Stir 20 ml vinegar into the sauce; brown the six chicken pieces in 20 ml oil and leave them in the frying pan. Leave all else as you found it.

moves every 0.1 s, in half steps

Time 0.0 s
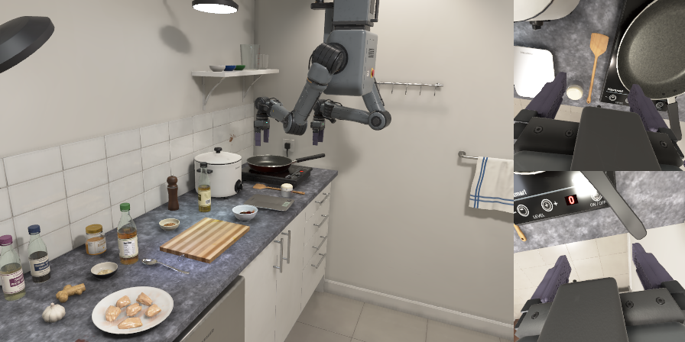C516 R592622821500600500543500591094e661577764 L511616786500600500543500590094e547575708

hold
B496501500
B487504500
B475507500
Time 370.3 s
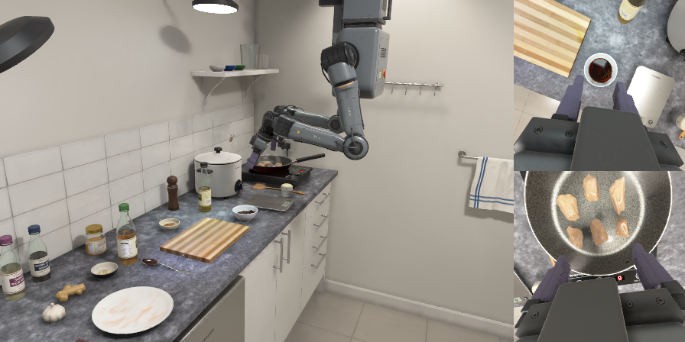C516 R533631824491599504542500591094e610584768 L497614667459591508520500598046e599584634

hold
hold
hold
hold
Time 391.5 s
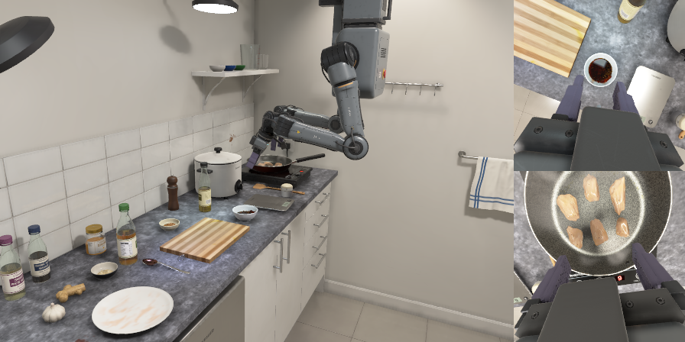C516 R533631824491599504542500591094e610584768 L497614667459591508520500598046e599584634

hold
hold
hold
hold
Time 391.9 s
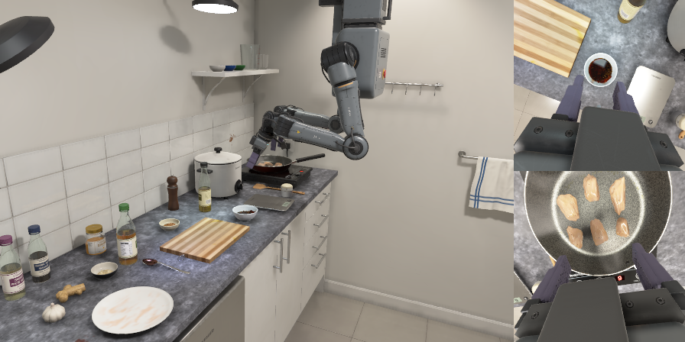C516 R533631824491599504542500591094e610584768 L497614667459591508520500598046e599584634

hold
hold
hold
hold
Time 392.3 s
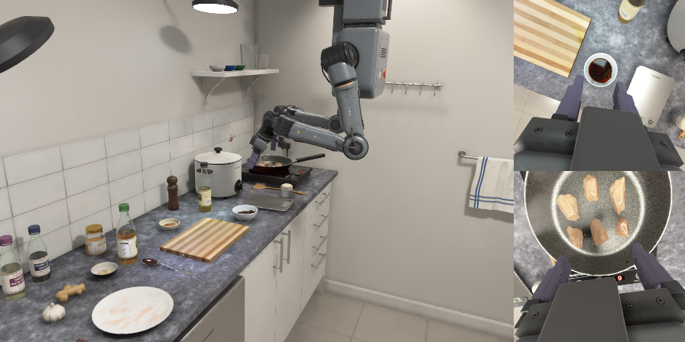C516 R533631824491599504542500591094e610584768 L497614667459591508520500598046e599584634

hold
hold
hold
hold
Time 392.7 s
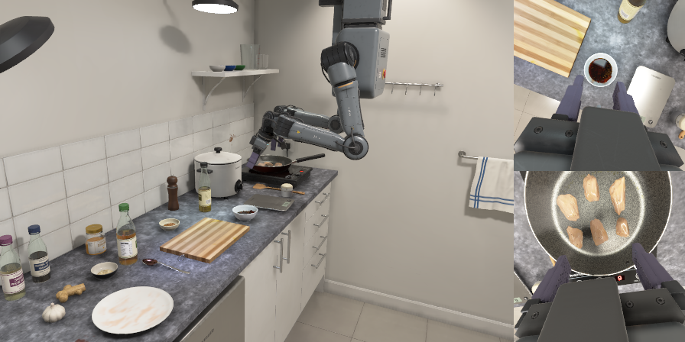C516 R533631824491599504542500591094e610584768 L497614667459591508520500598046e599584634

hold
hold
hold
hold
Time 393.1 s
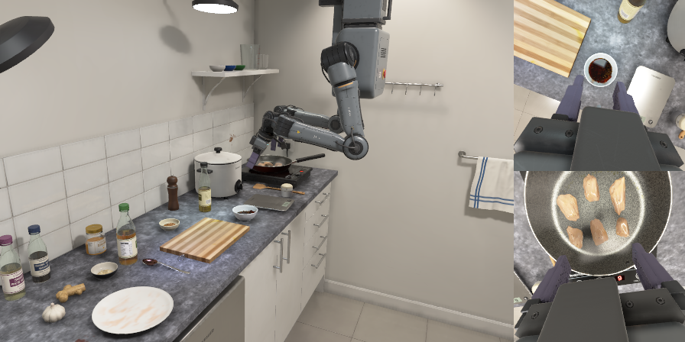C516 R533631824491599504542500591094e610584768 L497614667459591508520500598046e599584634

hold
hold
hold
hold
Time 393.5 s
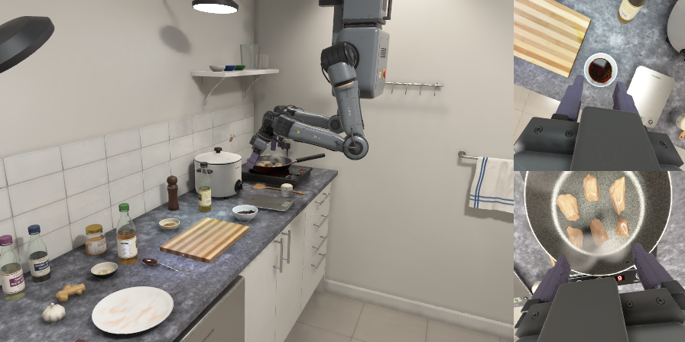C516 R533631824491599504542500591094e610584768 L497614667459591508520500598046e599584634

hold
hold
hold
hold
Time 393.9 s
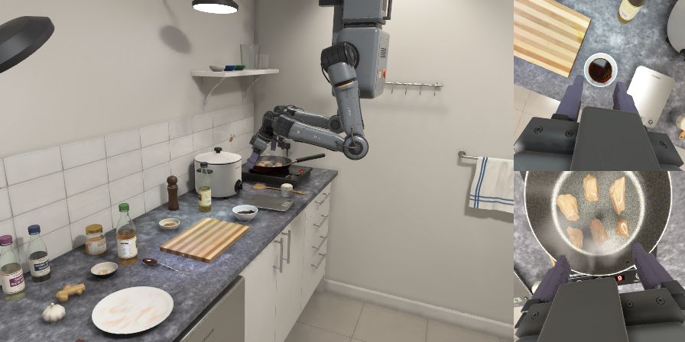C516 R533631824491599504542500591094e610584768 L497614667459591508520500598046e599584634

hold
hold
hold
hold
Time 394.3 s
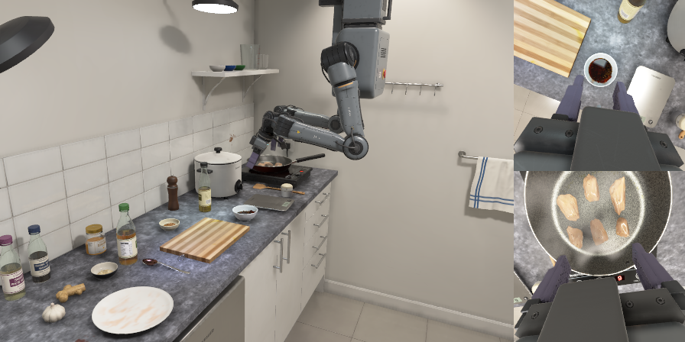C516 R533631824491599504542500591094e610584768 L497614667459591508520500598046e599584634

hold
hold
hold
hold
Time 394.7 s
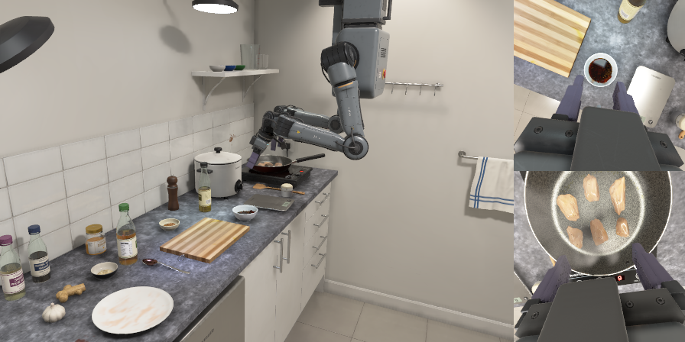C516 R533631824491599504542500591094e610584768 L497614667459591508520500598046e599584634

hold
hold
hold
hold
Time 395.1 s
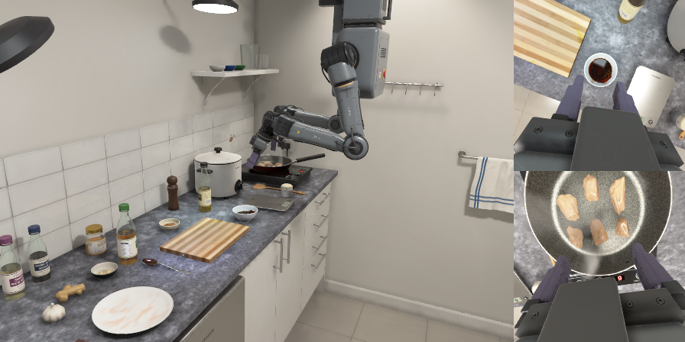C516 R533631824491599504542500591094e610584768 L497614667459591508520500598046e599584634

hold
hold
hold
hold
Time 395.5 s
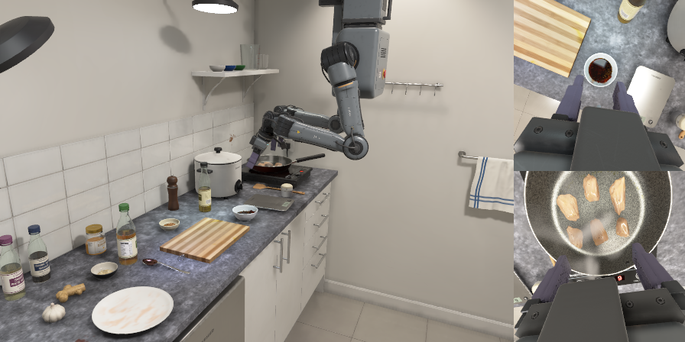C516 R533631824491599504542500591094e610584768 L497614667459591508520500598046e599584634

hold
hold
hold
hold
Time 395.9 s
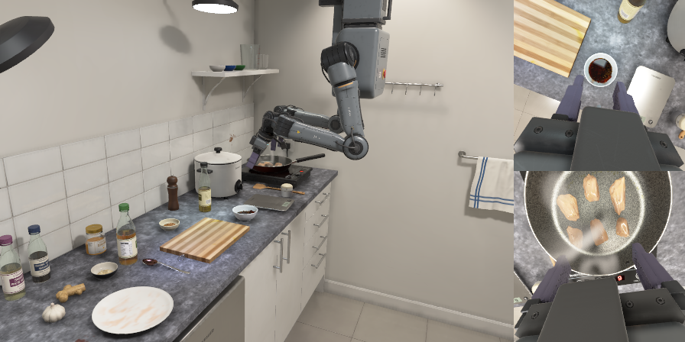C516 R533631824491599504542500591094e610584768 L497614667459591508520500598046e599584634

hold
hold
hold
hold
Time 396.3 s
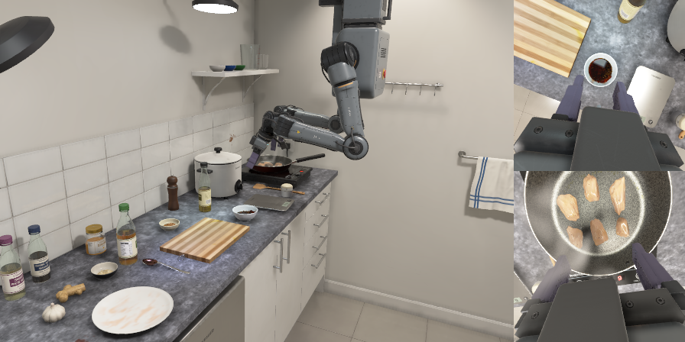C516 R533631824491599504542500591094e610584768 L497614667459591508520500598046e599584634

hold
hold
hold
hold
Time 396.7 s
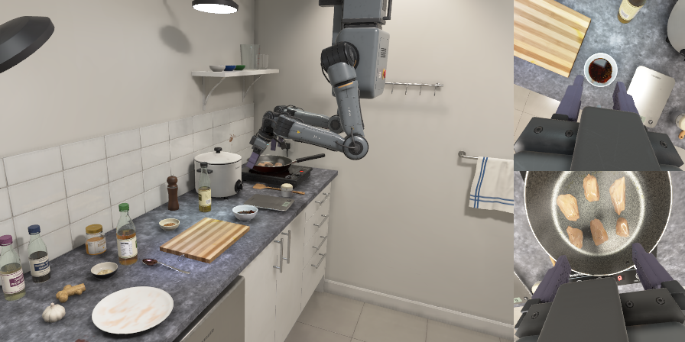C516 R533631824491599504542500591094e610584768 L497614667459591508520500598046e599584634

hold
hold
hold
hold
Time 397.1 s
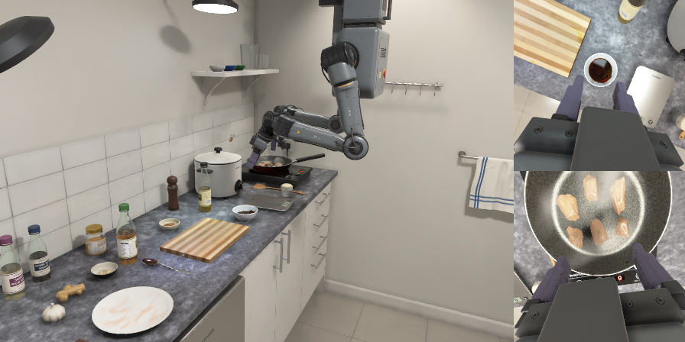C516 R533631824491599504542500591094e610584768 L497614667459591508520500598046e599584634

hold
hold
hold
hold
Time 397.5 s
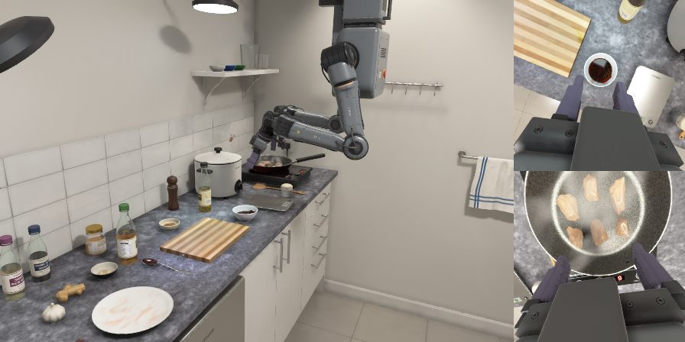C516 R533631824491599504542500591094e610584768 L497614667459591508520500598046e599584634

hold
hold
hold
hold
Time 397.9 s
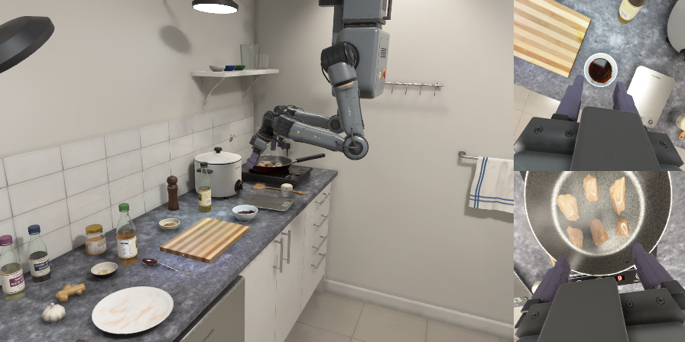C516 R533631824491599504542500591094e610584768 L497614667459591508520500598046e599584634

hold
hold
hold
hold
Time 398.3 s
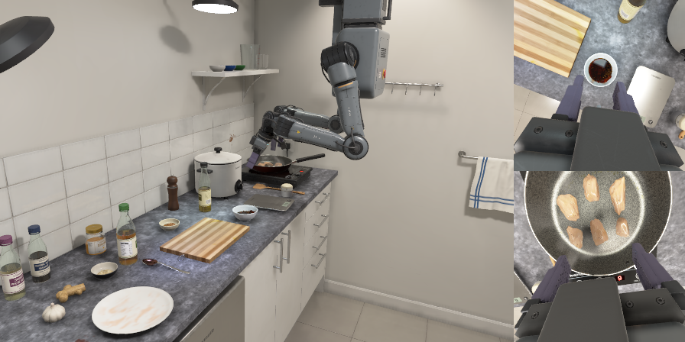C516 R533631824491599504542500591094e610584768 L497614667459591508520500598046e599584634

hold
hold
hold
hold
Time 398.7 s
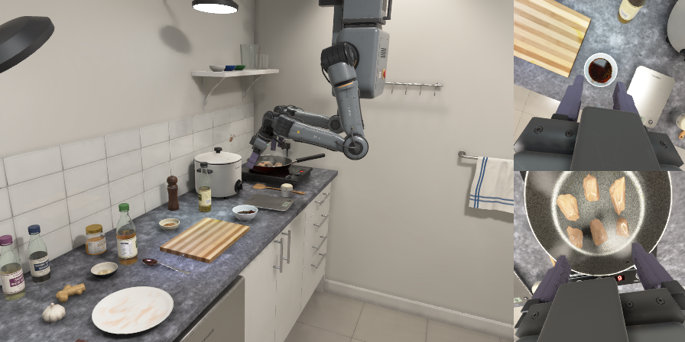C516 R533631824491599504542500591094e610584768 L497614667459591508520500598046e599584634

hold
hold
hold
hold
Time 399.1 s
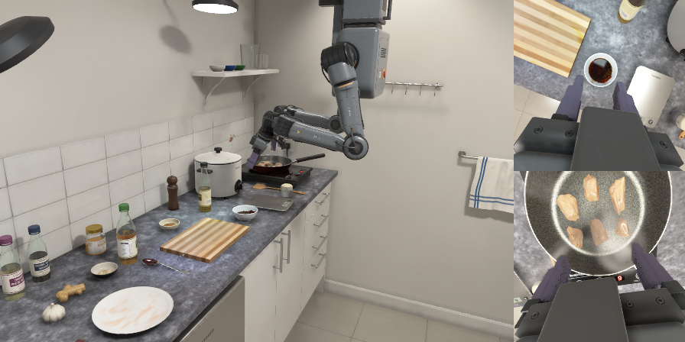C516 R533631824491599504542500591094e610584768 L497614667459591508520500598046e599584634

hold
hold
hold
hold
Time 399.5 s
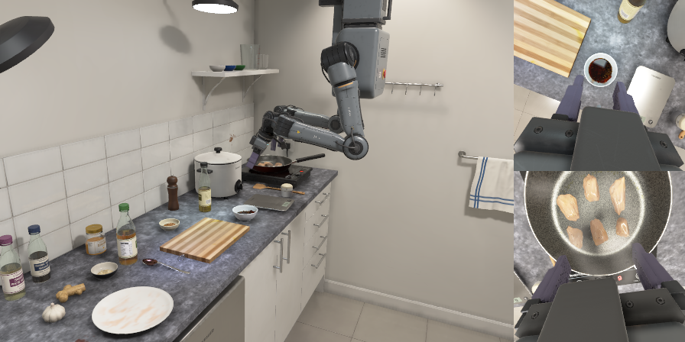C516 R533631824491599504542500591094e610584768 L497614667459591508520500598046e599584634

hold
hold
hold
hold
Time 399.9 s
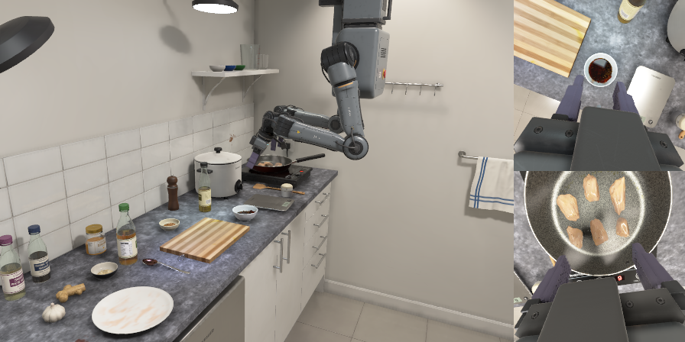C516 R533631824491599504542500591094e610584768 L497614667459591508520500598046e599584634

hold
hold
hold
hold
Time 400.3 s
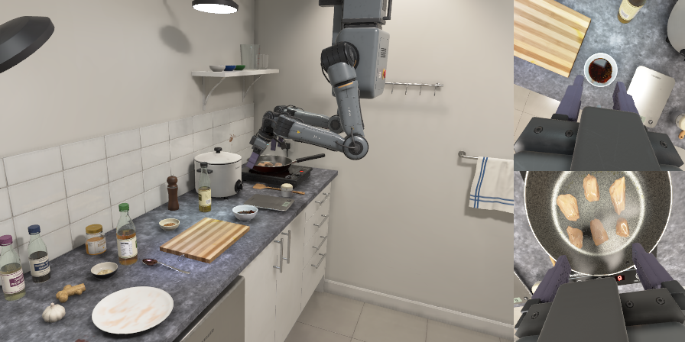C516 R533631824491599504542500591094e610584768 L497614667459591508520500598046e599584634

hold
hold
hold
hold
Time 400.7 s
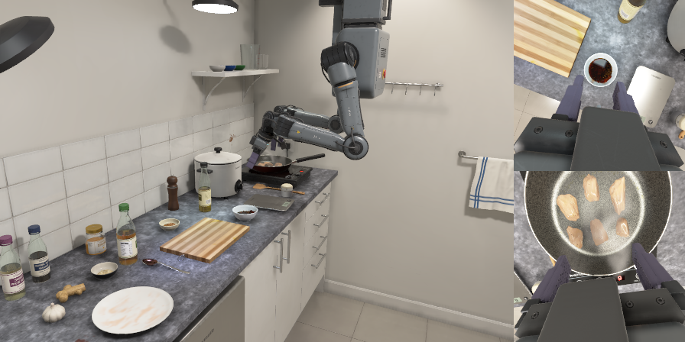C516 R533631824491599504542500591094e610584768 L497614667459591508520500598046e599584634

hold
hold
hold
hold
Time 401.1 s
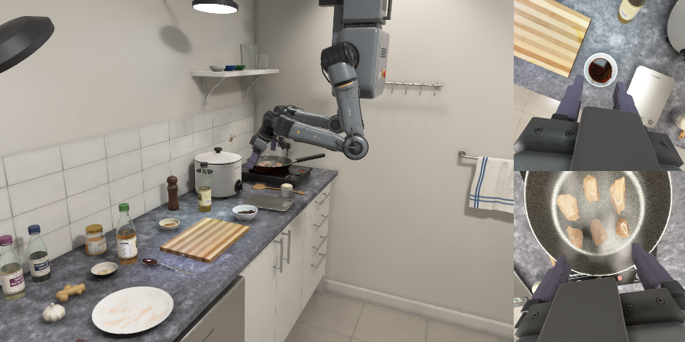C516 R533631824491599504542500591094e610584768 L497614667459591508520500598046e599584634

hold
hold
hold
hold
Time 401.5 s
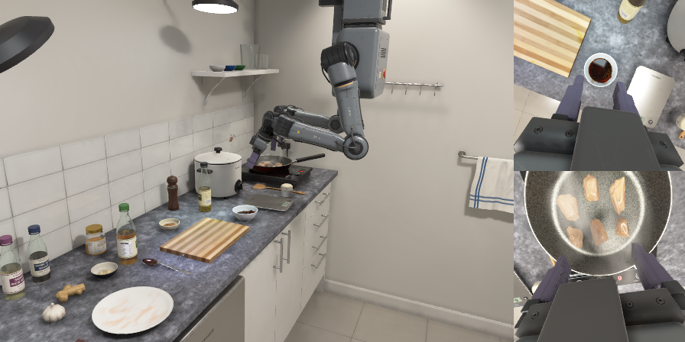C516 R533631824491599504542500591094e610584768 L497614667459591508520500598046e599584634

hold
hold
hold
hold
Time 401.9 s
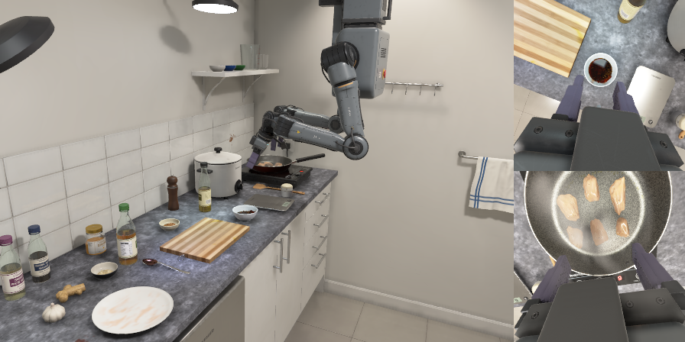C516 R533631824491599504542500591094e610584768 L497614667459591508520500598046e599584634

hold
hold
hold
hold
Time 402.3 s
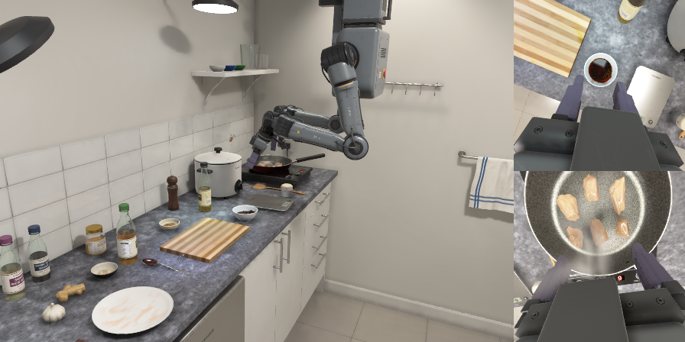C516 R533631824491599504542500591094e610584768 L497614667459591508520500598046e599584634

hold
hold
hold
hold
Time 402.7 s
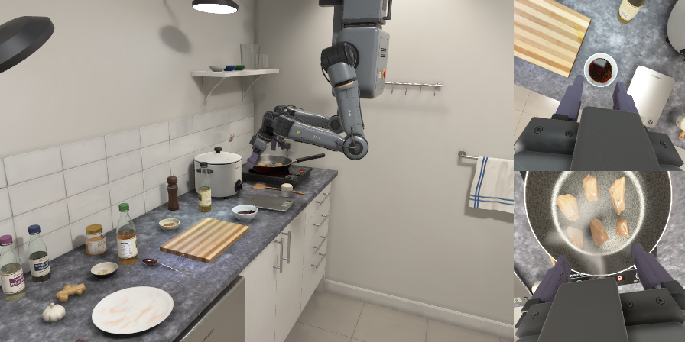C516 R533631824491599504542500591094e610584768 L497614667459591508520500598046e599584634

hold
hold
hold
hold
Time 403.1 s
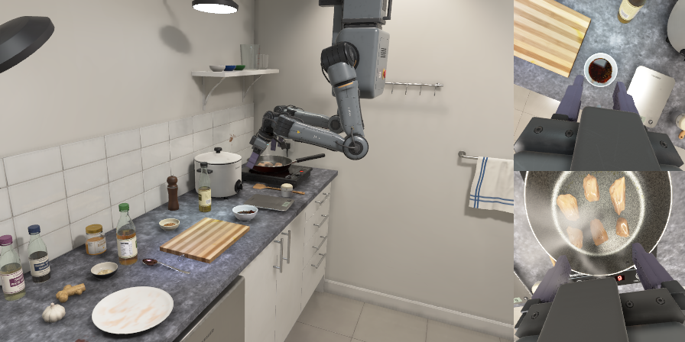C516 R533631824491599504542500591094e610584768 L497614667459591508520500598046e599584634

hold
hold
hold
hold
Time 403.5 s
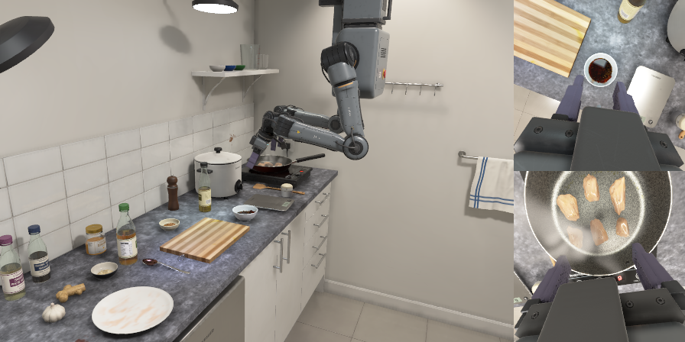C516 R533631824491599504542500591094e610584768 L497614667459591508520500598046e599584634

hold
hold
hold
hold
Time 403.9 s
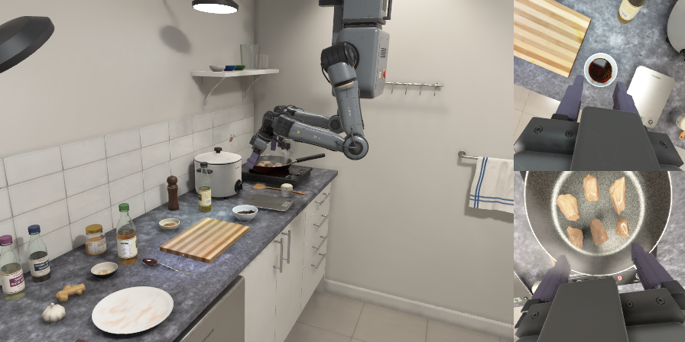C516 R533631824491599504542500591094e610584768 L497614667459591508520500598046e599584634

hold
hold
hold
hold
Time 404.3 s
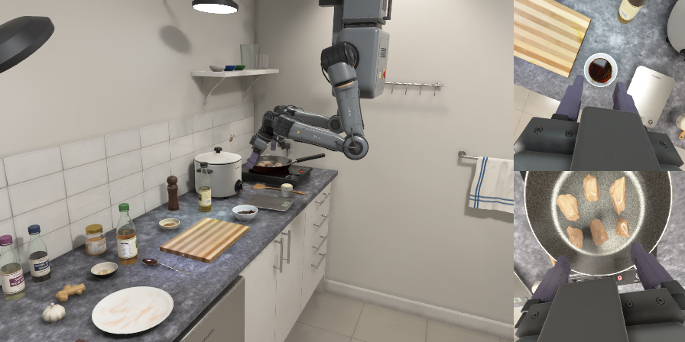C516 R533631824491599504542500591094e610584768 L497614667459591508520500598046e599584634

hold
hold
hold
hold
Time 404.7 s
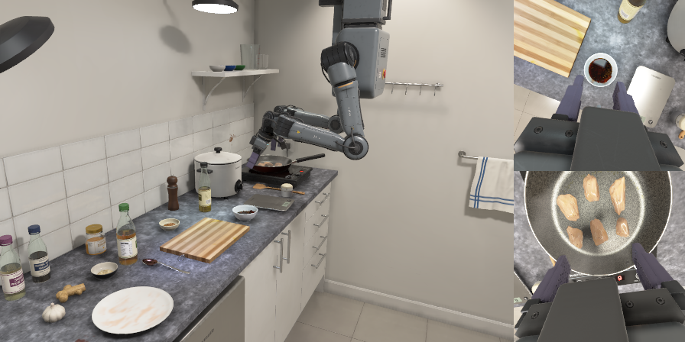C516 R533631824491599504542500591094e610584768 L497614667459591508520500598046e599584634

hold
hold
hold
hold
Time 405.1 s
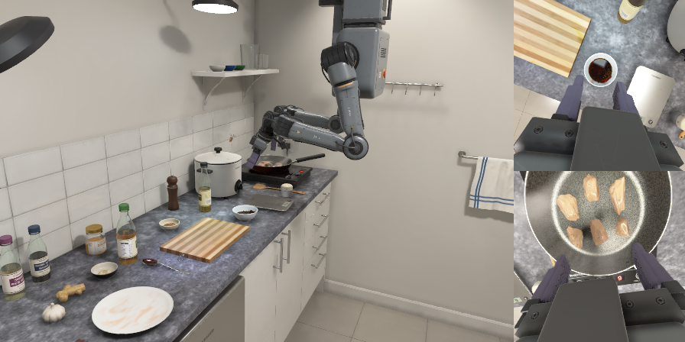C516 R533631824491599504542500591094e610584768 L497614667459591508520500598046e599584634

hold
hold
hold
hold
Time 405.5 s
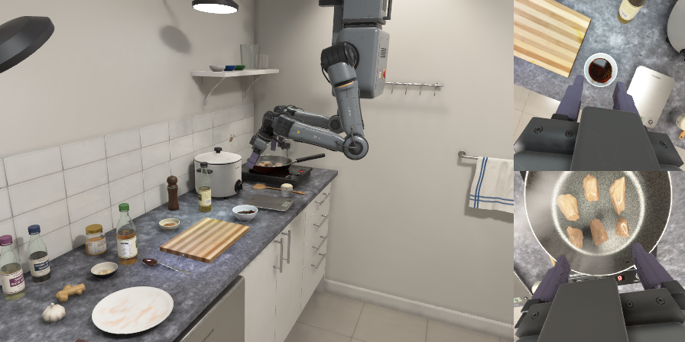C516 R533631824491599504542500591094e610584768 L497614667459591508520500598046e599584634

hold
hold
hold
hold
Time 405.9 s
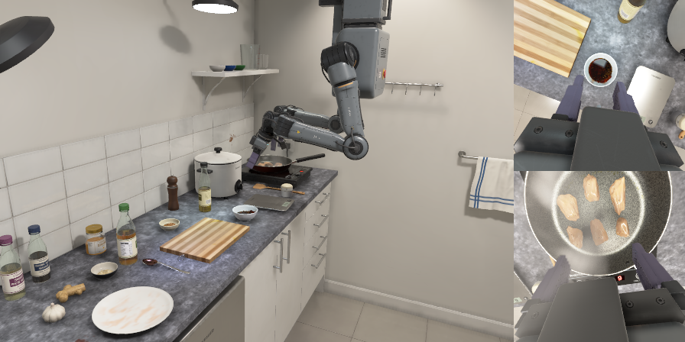C516 R533631824491599504542500591094e610584768 L497614667459591508520500598046e599584634

hold
hold
hold
hold
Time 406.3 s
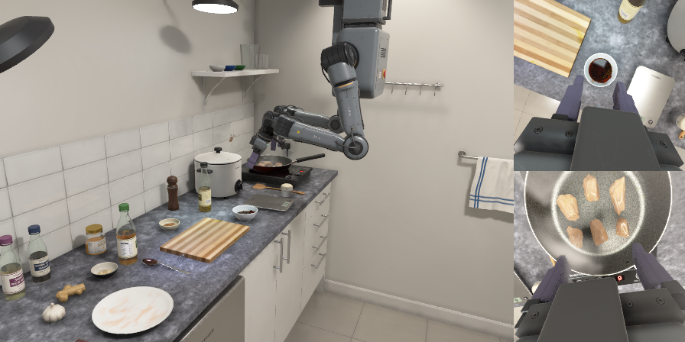C516 R533631824491599504542500591094e610584768 L497614667459591508520500598046e599584634

hold
hold
hold
hold
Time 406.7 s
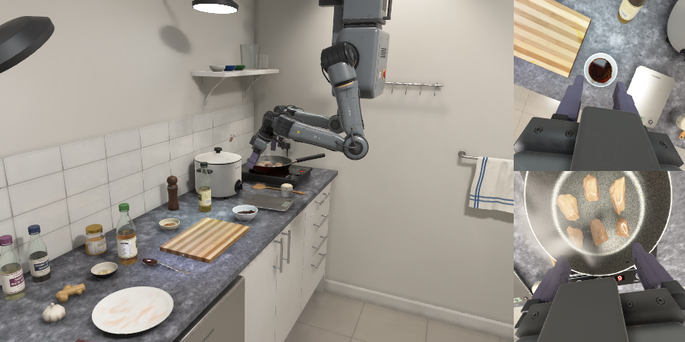C516 R533631824491599504542500591094e610584768 L497614667459591508520500598046e599584634

hold
hold
hold
hold
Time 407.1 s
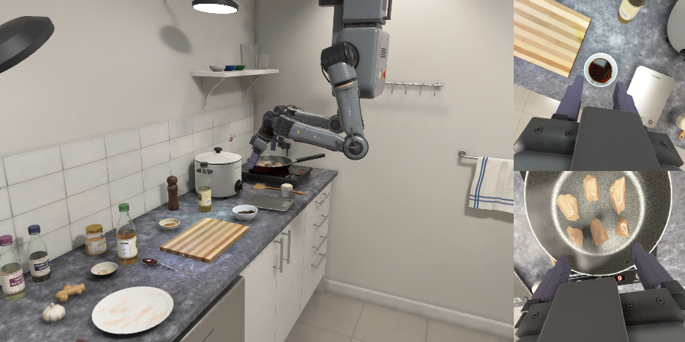C516 R533631824491599504542500591094e610584768 L497614667459591508520500598046e599584634

hold
hold
hold
hold
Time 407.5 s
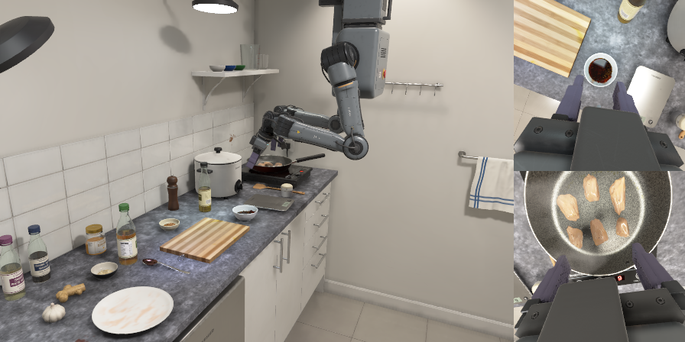C516 R533631824491599504542500591094e610584768 L497614667459591508520500598046e599584634

hold
hold
hold
hold
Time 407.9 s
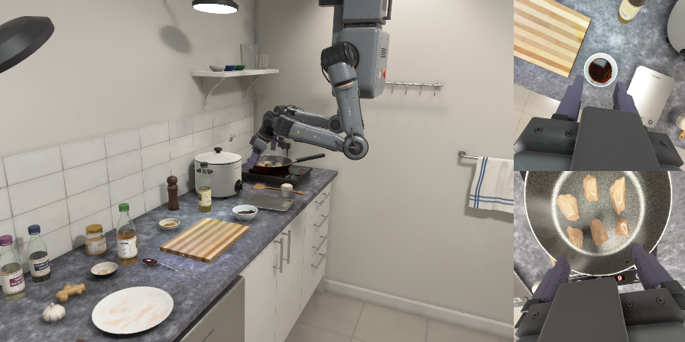C516 R533631824491599504542500591094e610584768 L497614667459591508520500598046e599584634

hold
hold
hold
hold
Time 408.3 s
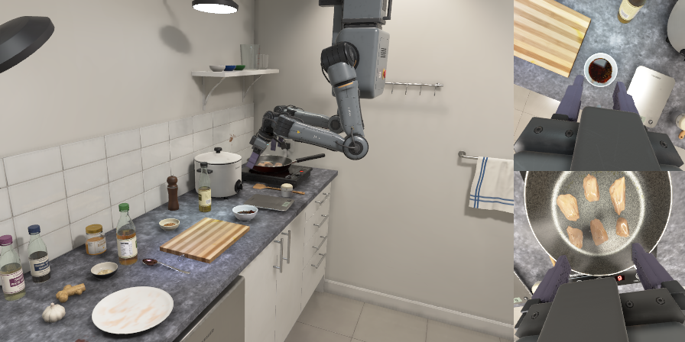C516 R533631824491599504542500591094e610584768 L497614667459591508520500598046e599584634

hold
hold
hold
hold
